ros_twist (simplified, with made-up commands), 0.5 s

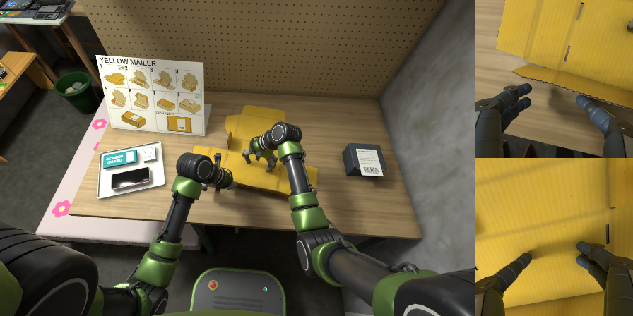R 563 -47 19, 0 -1 -100, -27 -96 1, 66, tips 0 -42 145, 12 42 147, -12 41 147. L 439 103 55, 20 14 -97, 5 -99 -14, 66, tips 0 42 146, 12 -41 147, -12 -41 146. Base. Camera 96 5 829, 52 4 -86, 7 -100 0

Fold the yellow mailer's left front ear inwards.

right_twist: {linear: {x: 0.000, y: 0.000, z: 0.000}, angular: {x: 0.00, y: 0.00, z: 0.00}}
right_gripper: {position: 0.065}
right_thumb: {thumb_x: 0.000, thumb_y: 0.000, thumb_z: 0.000}
right_index: {index_x: 0.000, index_y: -0.002, index_z: 0.000}
right_middle: {middle_x: 0.000, middle_y: 0.000, middle_z: 0.000}
left_twist: {linear: {x: 0.044, y: 0.014, z: -0.005}, angular: {x: 0.01, y: -0.22, z: -0.67}}
left_gripper: {position: 0.067}
left_thumb: {thumb_x: 0.000, thumb_y: 0.000, thumb_z: 0.000}
left_index: {index_x: 0.000, index_y: 0.000, index_z: 0.000}
left_middle: {middle_x: 0.000, middle_y: 0.000, middle_z: 0.000}
cmd_vel: {linear: {x: 0.000, y: 0.000}, angular: {z: 0.000}}
